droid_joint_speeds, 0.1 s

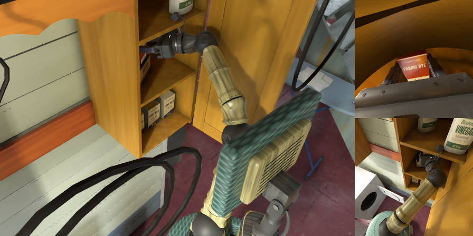R joints -64 -15 -105 60 42 62 -52, 427 -320 1798, 97 2 -22, 2 -100 0, 59. Torso joints 901. Camera 93 529 2366, 15 -69 -71, -96 -28 6

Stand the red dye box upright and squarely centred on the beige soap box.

[0.19, 0.04, 0.11, 0.19, 0.12, -0.07, -0.14, 0.47, 0.000]
